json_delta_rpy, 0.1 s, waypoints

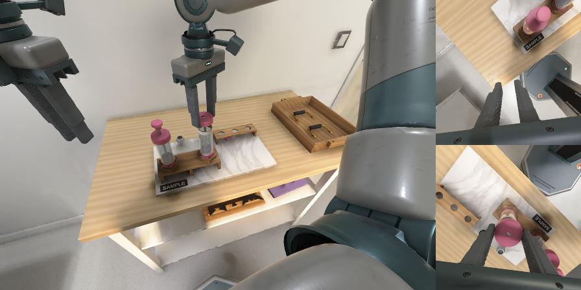R 489 -216 1106, 0 0 -100, -35 94 0, 53. L 487 64 1169, 0 0 -100, -68 -73 0, 24. Base. Camera 125 -43 1392, 61 -37 -70, -52 -86 0

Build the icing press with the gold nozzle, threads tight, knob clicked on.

{"right": {"position": {"x": -0.7, "y": -0.3, "z": -24.1}, "rotation": {"roll": -0.3, "pitch": 0.1, "yaw": -0.1}, "grip": 0.39}, "left": {"position": {"x": 0.0, "y": -0.1, "z": 0.0}, "rotation": {"roll": -0.1, "pitch": 0.1, "yaw": -0.5}}}
